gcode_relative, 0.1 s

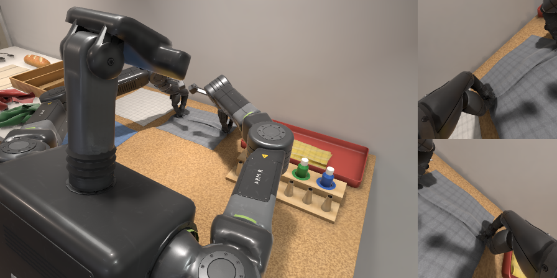R 694 106 823, 0 0 -100, 100 7 0, 0, tips 13 44 121, 23 42 123, 6 49 123, -10 43 56, -22 42 51. L 695 314 823, 0 0 -100, -100 8 0, 0, tips 16 -38 123, 24 -43 123, 6 -45 123, -10 -43 56, -22 -42 51. Base. Camera -100 -305 1380, 71 43 -56, 54 -84 3

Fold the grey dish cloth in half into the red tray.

T1 G91 G1 X0.2 Y-0.3 Z5.4
T2 G91 G1 X-0.6 Y-0.2 Z6.1
